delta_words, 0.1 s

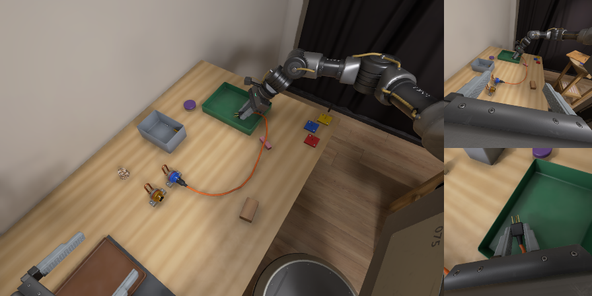R 52 744 653, -61 79 -7, -10 0 99, 24. L -221 426 61, 44 33 84, 87 8 -48, 110. Base. Camera 788, -4 84 55, 100 5 0

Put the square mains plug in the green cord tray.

R left 1 down 15 near 1 tipaway 0 close 24 L right 0 B500500500
